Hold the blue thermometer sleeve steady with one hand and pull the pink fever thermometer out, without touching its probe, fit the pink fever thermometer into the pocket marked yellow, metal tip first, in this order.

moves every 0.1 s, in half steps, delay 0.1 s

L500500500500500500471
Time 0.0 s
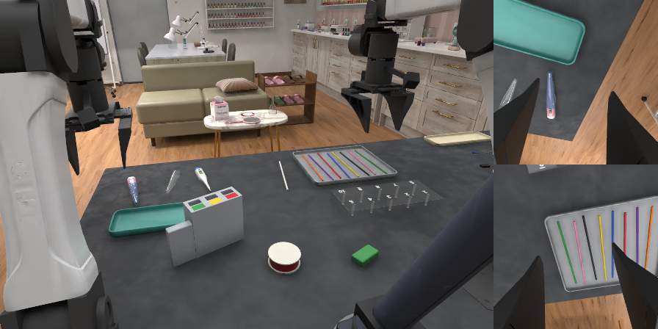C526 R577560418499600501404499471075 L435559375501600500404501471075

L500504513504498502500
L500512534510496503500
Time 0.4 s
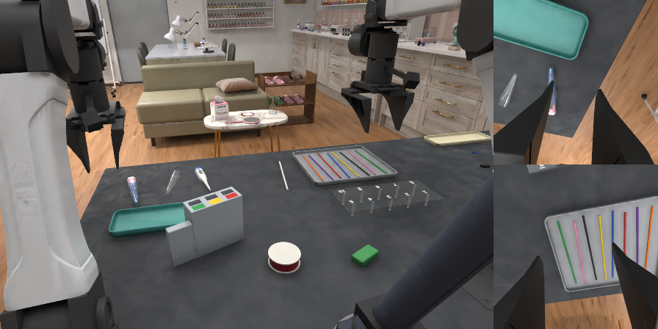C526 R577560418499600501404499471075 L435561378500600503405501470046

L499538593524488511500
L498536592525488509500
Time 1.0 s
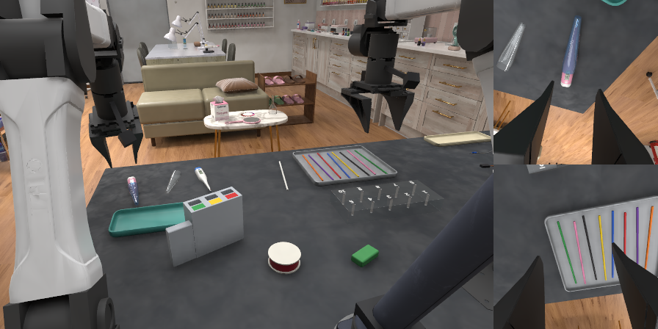C526 R577560418499600501404499471075 L434569400491597522408500462046

hold
hold
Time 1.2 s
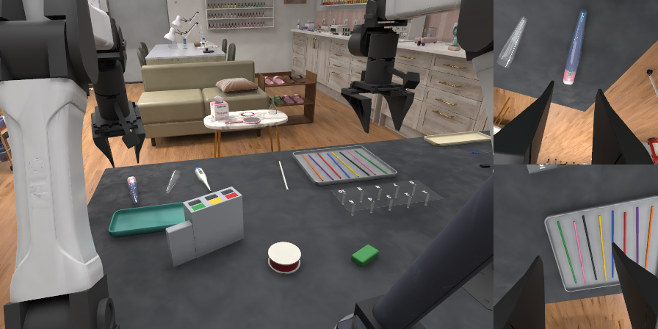C526 R577560418499600501404499471075 L434569401490597523408500461046

L498506504
L499522506500498500500
L500544509498498499500
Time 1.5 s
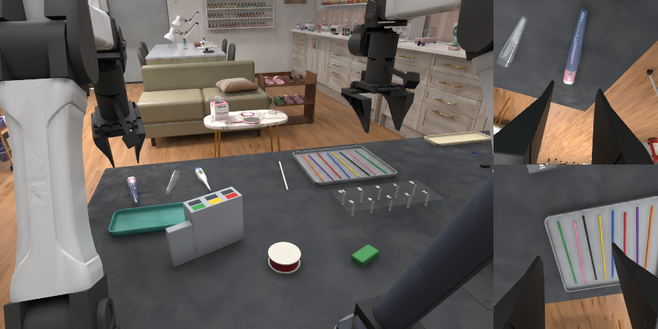C526 R577560418499600501404499471075 L434570401490597524408500461046

L498564512496498498500
L499576515496498498494
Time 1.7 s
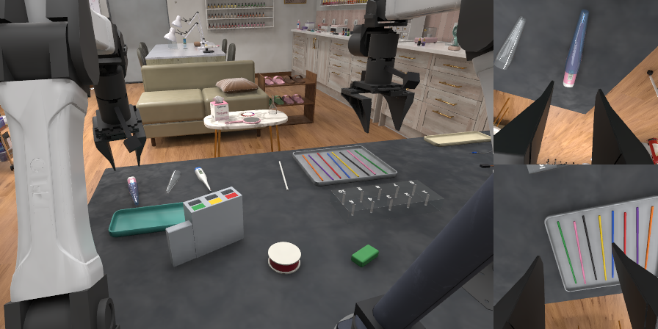C526 R577560418499600501404499471075 L434573402490597523408500461046

L500572516497498496500
L498560512499498497494
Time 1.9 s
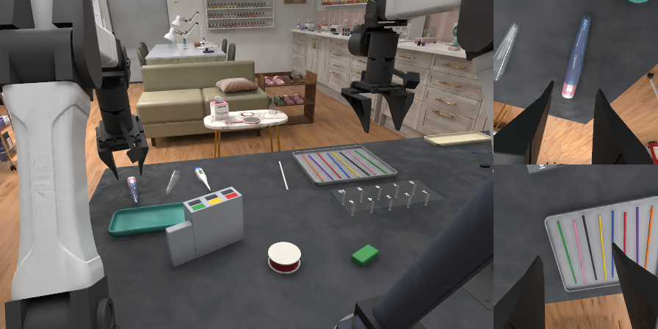C526 R577560418499600501404499471075 L434580403491597522408500460042

L499546511499500497494
L500532509
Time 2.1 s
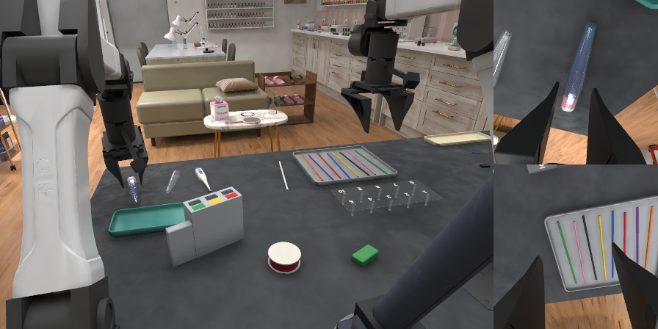C526 R577560418499600501404499471075 L434585404491597521408501460036

L499520506500500500500
hold
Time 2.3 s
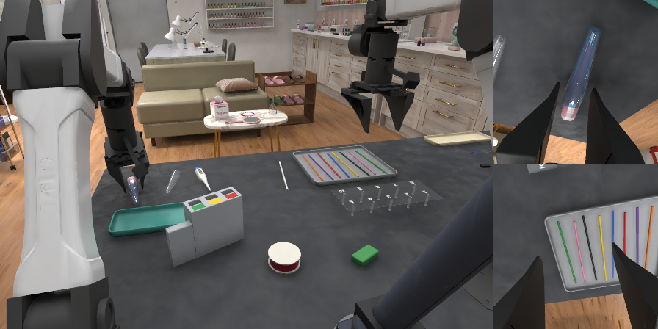C526 R577560418499600501404499471075 L434588405492597521408501460034

L500506504500500500494
hold
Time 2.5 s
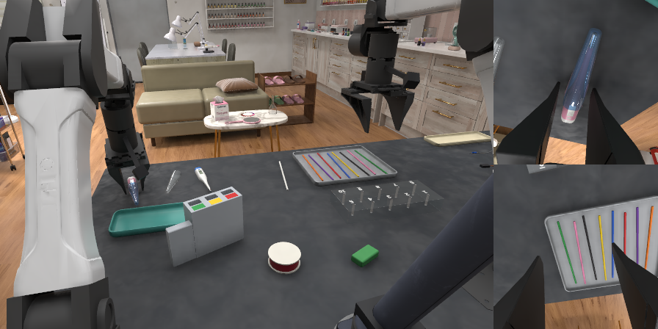C526 R577560418499600501404499471075 L434589405492597521408501460034

L500506504501500498494
hold
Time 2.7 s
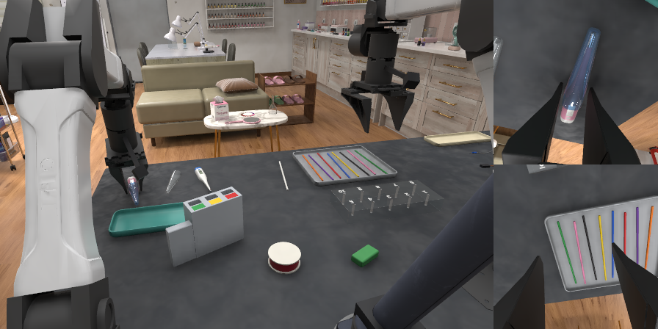C526 R577560418499600501404499471075 L434589405492598520408500460028

L501506503503500499494
hold
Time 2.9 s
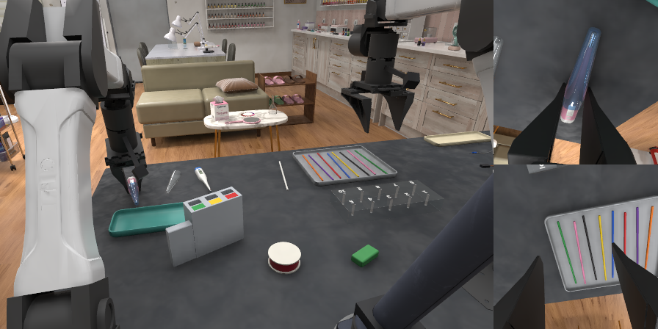C526 R577560418499600501404499471075 L433589405492598520408500460022

R497500501500500500494
R487504507503500506500
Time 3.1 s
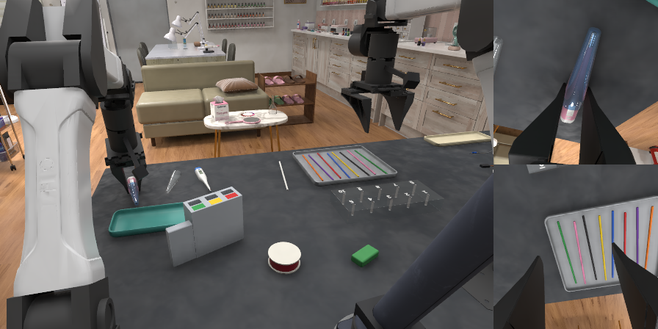C526 R577560418499600501404499471075 L433589405491597521408500460022

R475508516509500512494
R458512527514500521500
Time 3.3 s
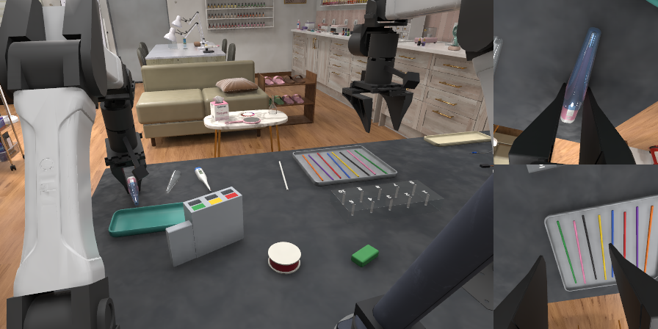C526 R576560418498600501404499471069 L433589405491597521408500460022

R445512534518500526494 L503504504
R433512539521500532500 L504486502
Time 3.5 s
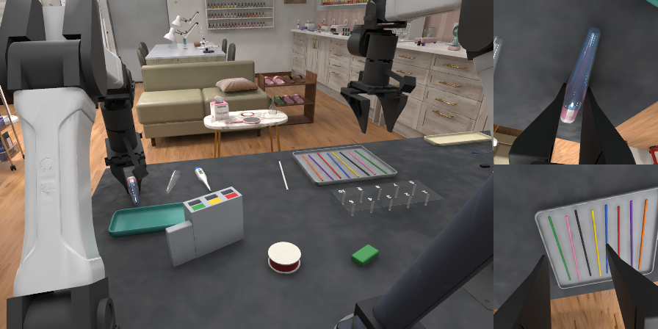C526 R573561420493600505405495470063 L433589405491597521408500460022

R430512541524500536494 L502462501
R427510542523500537500 L503432499501502498500
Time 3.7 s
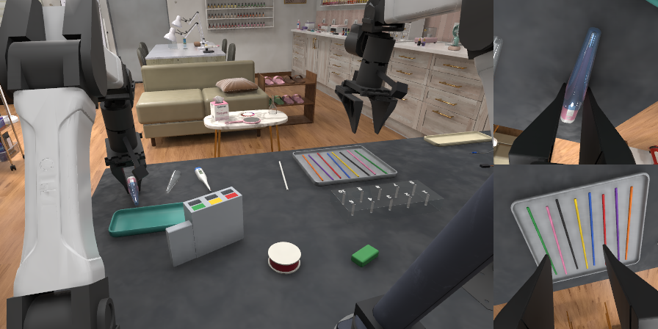C526 R567562424483598512406488470057 L434588405491597521408500460022

R425508541523500537494 L506408497505506496500
R424504536523498537500 L517402489510516494500
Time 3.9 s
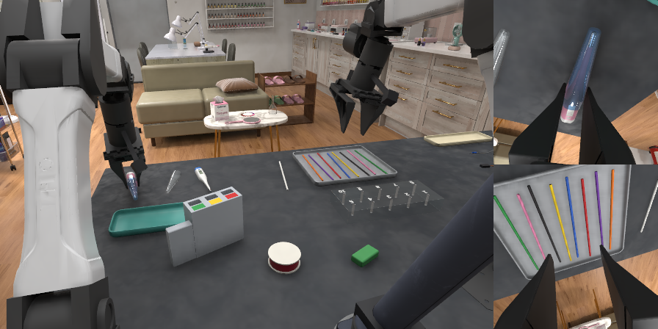C526 R561564428472594519407479468051 L434583405492597521408501460022

R426498531525496538494 L532410483515526490500
R427492526523492537500 L538434480517532486500
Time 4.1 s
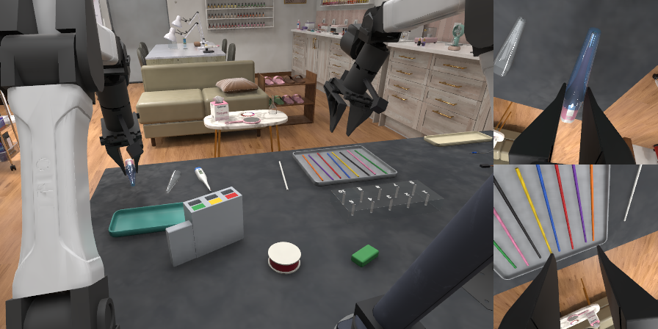C526 R554564432461589526411471466045 L435574404494597524407503464022

R429486521523490537500 L542458477518536485500
R431482515523488537500 L544472478519538485500
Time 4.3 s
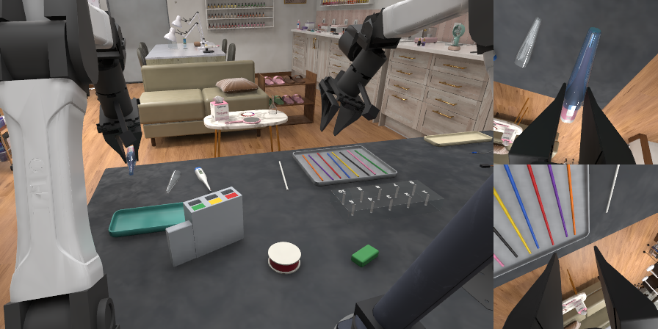C526 R547564434451581531415463462039 L438568403500596529404509473022

R435478506522488539500 L545476481521538486500
R438474501520486538500 L545478484521536486500
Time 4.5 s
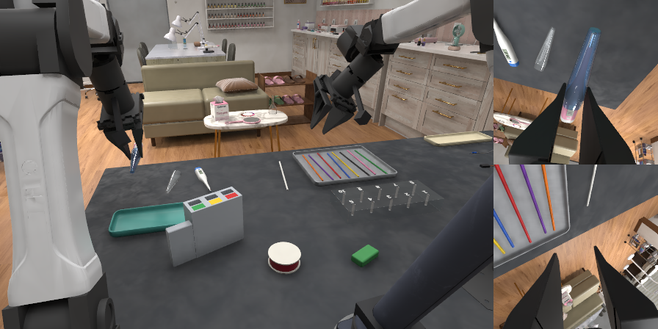C526 R541563436441573535421457456039 L442565401509594534402515485022

R438472496519484536500 L546478482519536485500
R442470489520482534500 L546478482519536485500
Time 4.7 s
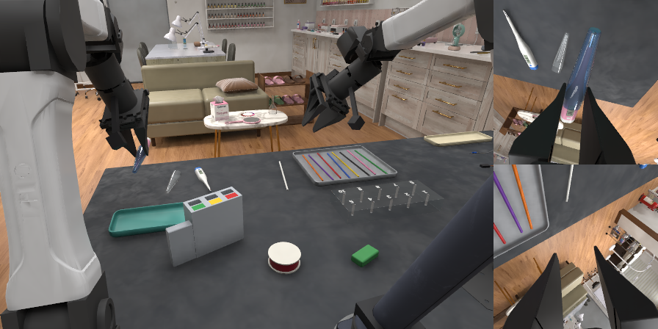C526 R535561436431562537429451450039 L446563399517591538402519498022

R448466483520480534500 L546478482519538485500
R453466474520478534500 L545480481521538486500
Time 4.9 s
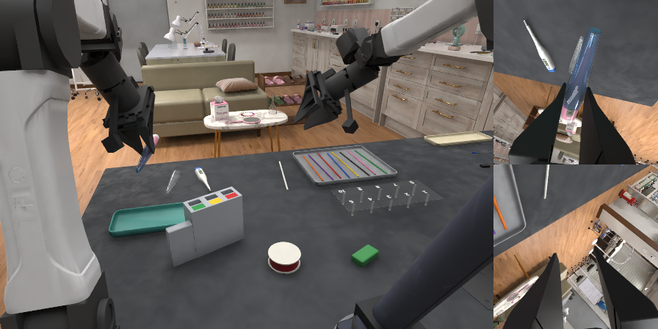C526 R530558436423552537437447443039 L450561397526587541403524510022

R458464468520476534500 L545480481521536486500
R463462459521474532500 L545480479522536485500
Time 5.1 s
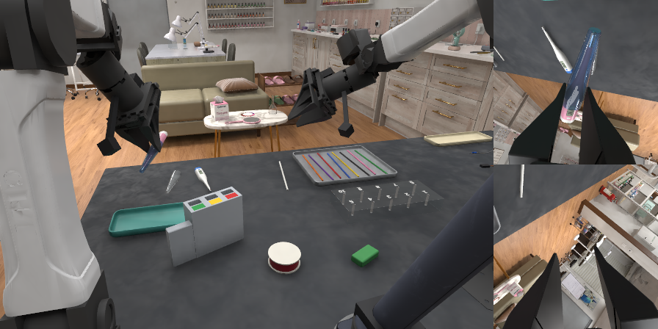C526 R526556434416542535447445435039 L454560395534584543406527523022

R468460455520474529500 L545480479520536484500
R471462448521474528500 L545480479519536485500
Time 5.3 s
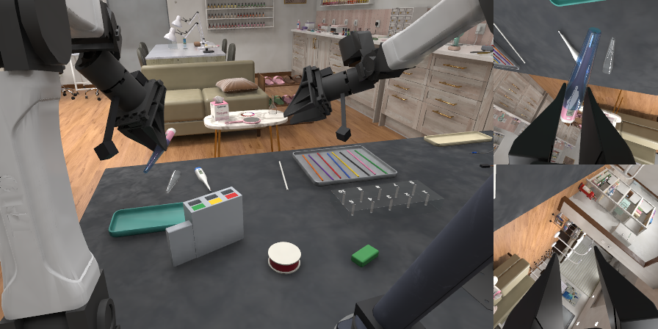C526 R522552431409530530458445428039 L459558393543579544411530535022

R476464444522472526500 L543478480521536486500
R482466438522470526500 L543478480521536486500
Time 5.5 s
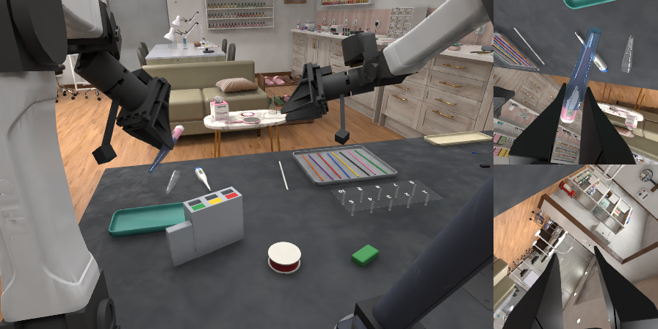C526 R519549426405520524468447421039 L463556391552574543417531546022

R487468432523468524500 L544478478520538484500
R492472427523468521500 L546478477519538485500
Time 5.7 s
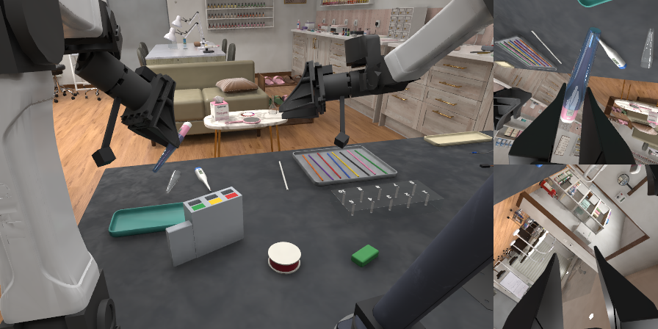C526 R518546421402511516480451415039 L466554389560569541424531558022

R495476422523468520500 L546478477519536485500
R499480418524468518500 L546480475519536485500
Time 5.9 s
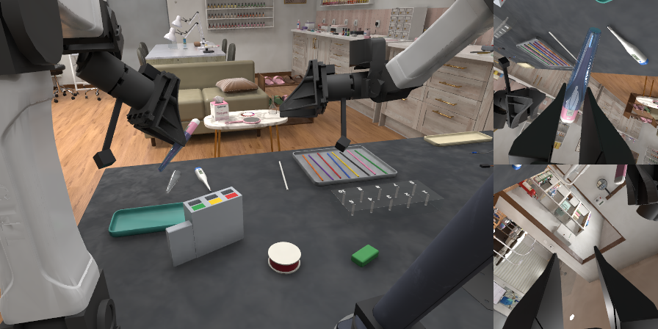C526 R517544414400503507492457410039 L470553388568564537433531568022

R501482414525468516500 L546480475520536484500
R492480409525468516500 L546480475520536484500
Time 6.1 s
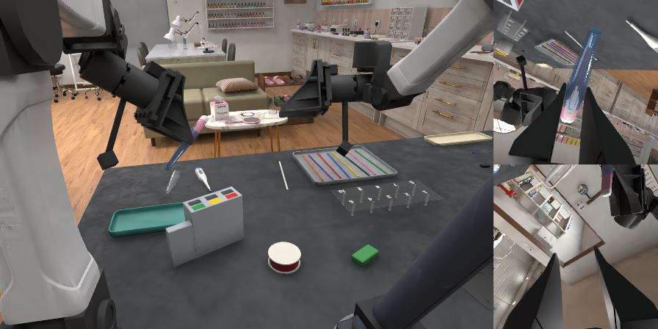C526 R516542407400497497504463407039 L474551385574558533443529577022

R477480408525468513500 L543478476519534485500
R459482421519474511500 L537480477517532486500
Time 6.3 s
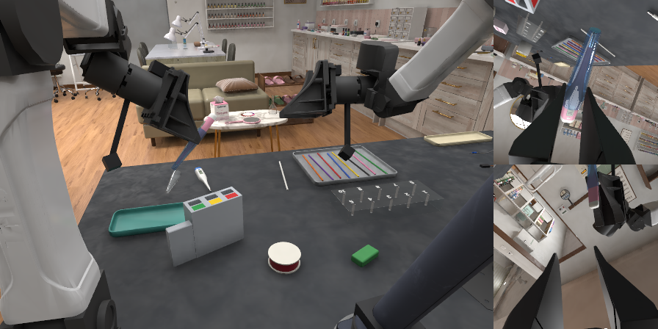C526 R516540399401493487514471405039 L478549383580553528453526584022

R447486439512484507500 L530482482513526489500
R445488459509490505500 L524486486510520490500
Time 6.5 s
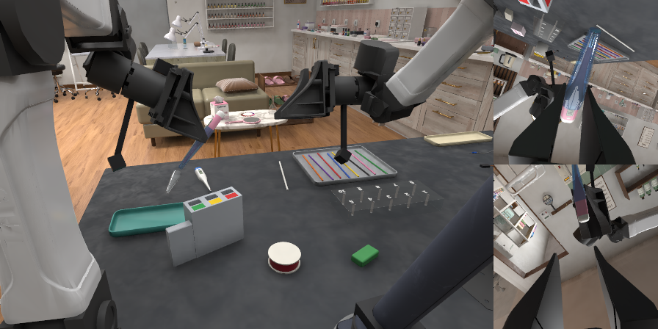C526 R512539392403491478524478405039 L482547381585548522463523590022

R452492476 L519490490508516493500
R469496490 L512494495
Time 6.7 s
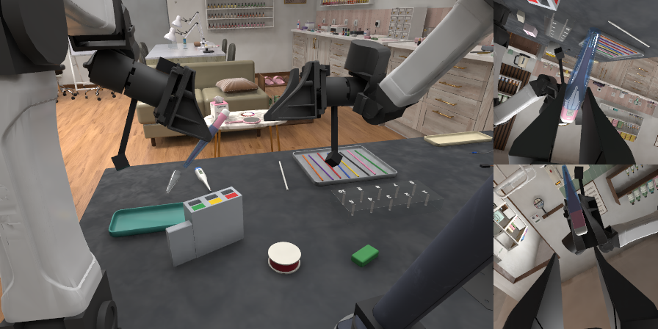C526 R507538387404490474527481406039 L484546380588545518470521593022

hold
L503496499502502496500
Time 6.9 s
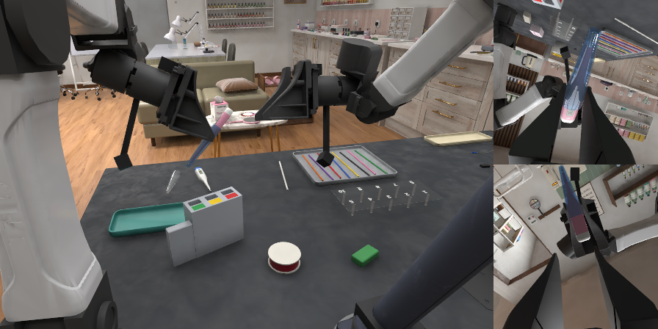C526 R504537386404490473528482406039 L485546379589544515474520594022

hold
hold
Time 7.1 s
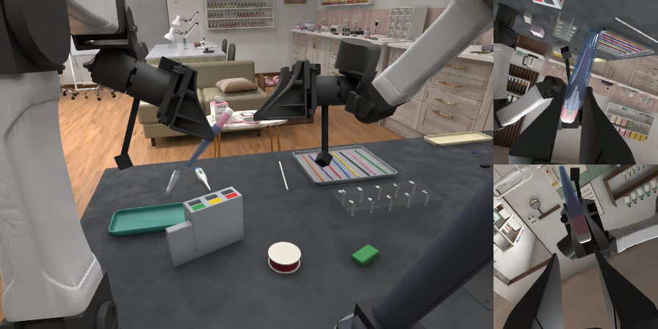C526 R503537386404490473529482406039 L485546379589544515474520595022

R483498493504506505500
R467496482509510509500
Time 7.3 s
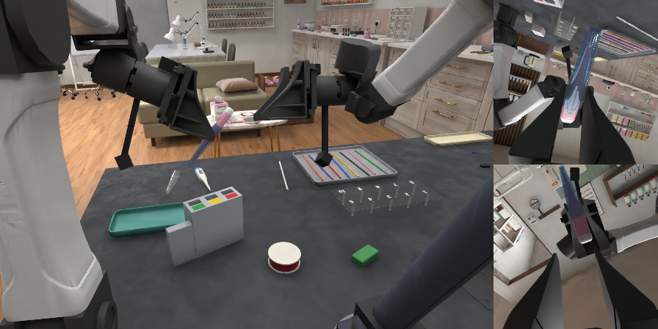C526 R503537386404490473529482406039 L485546379589543515475519595022

R449492472513514514500
R439488469515514515500
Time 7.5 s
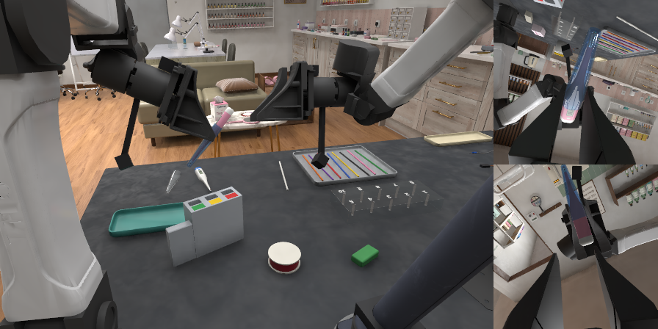C526 R501537384404488475526485405039 L485546379589543515475519595022

R439488474512510511500
R447492480508506507495
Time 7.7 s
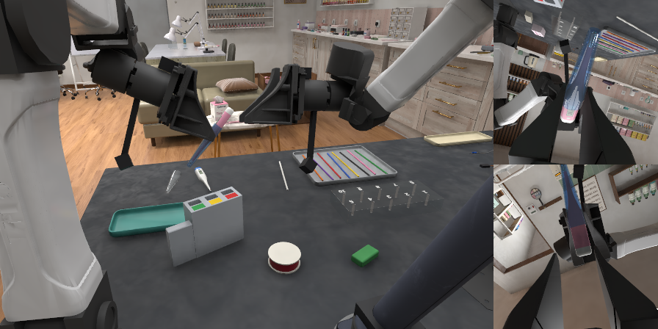C526 R495536381403484479523491403039 L485546379589543515475519595022

R459492487
R472494494
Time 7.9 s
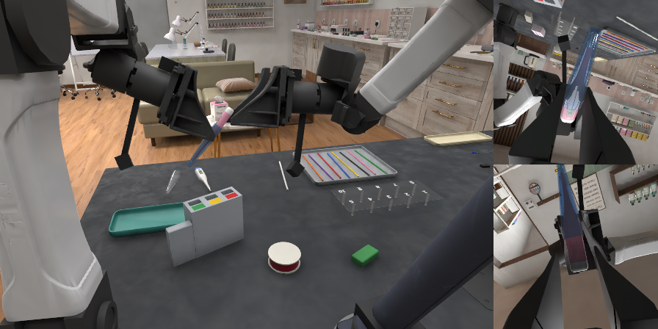C526 R490535379404483480521494402034 L485546379589543515475519595022

R483498498
R493500501
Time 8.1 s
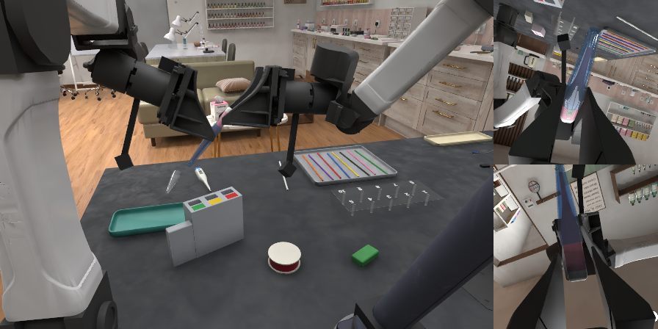C526 R487534378404482480521495402034 L485546379589543515475519595022

hold
R499502502499502497494
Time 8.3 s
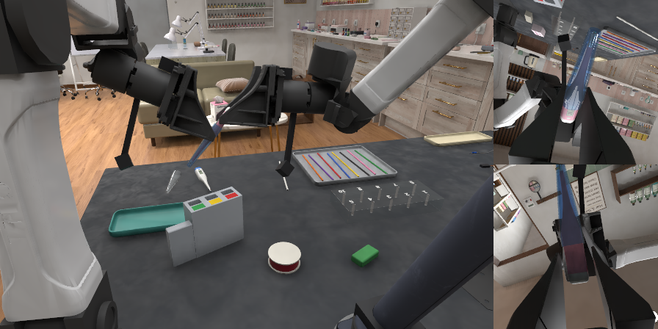C526 R486534378404482480521495402034 L485546379589543515475519595022

hold
R499502502500500500494
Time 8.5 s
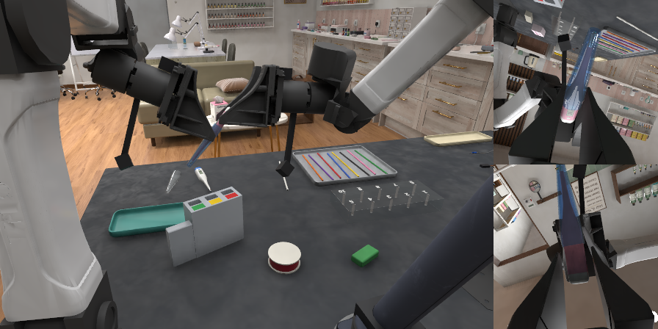C526 R486534378403482481521494402028 L485546379589543515475519595022

hold
R497498501500500500494
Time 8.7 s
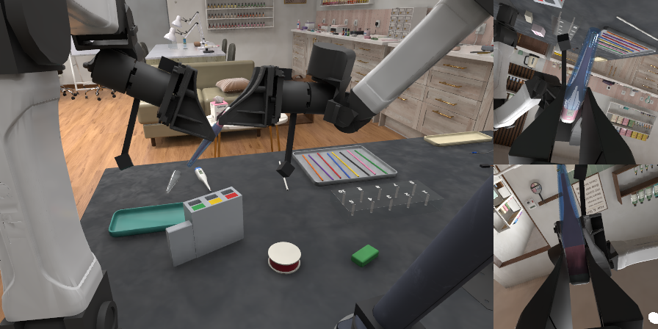C526 R487534378403483481520494402022 L485546379589543515475519595022

hold
R499498502500500500494
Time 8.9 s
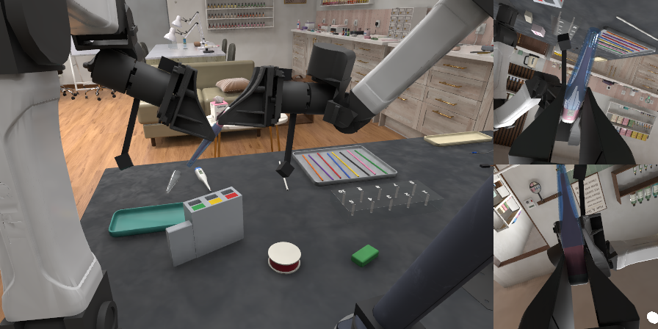C526 R486534378403483481521494402018 L485546379589543515475519595022

hold
R500498500
